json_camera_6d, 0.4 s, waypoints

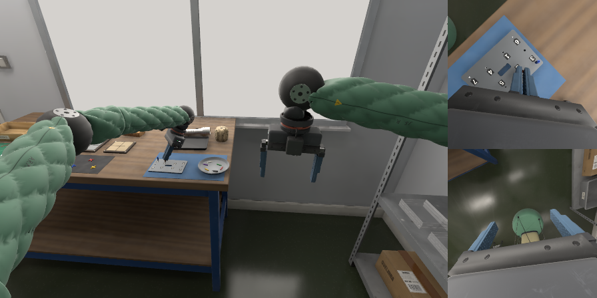R 157 61 558, 0 88 47, 98 9 -17, 110. L -263 36 1025, -44 87 21, -47 -42 78, 4. Camera 549, 0 -88 -48
{"right": {"position": [0.157, 0.061, 0.558], "rotation": [0.188, -0.465, 0.865, 0.982, 0.086, -0.167], "gripper": 0.110}, "left": {"position": [-0.263, 0.036, 1.025], "rotation": [-0.767, -0.247, -0.592, -0.466, -0.419, 0.779], "gripper": 0.004}}

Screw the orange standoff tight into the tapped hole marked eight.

{"right": {"position": [0.157, 0.061, 0.558], "rotation": [0.187, -0.465, 0.865, 0.982, 0.086, -0.166], "gripper": 0.110}, "left": {"position": [-0.263, 0.037, 1.023], "rotation": [-0.864, -0.447, -0.232, 0.010, -0.475, 0.880], "gripper": 0.000}}
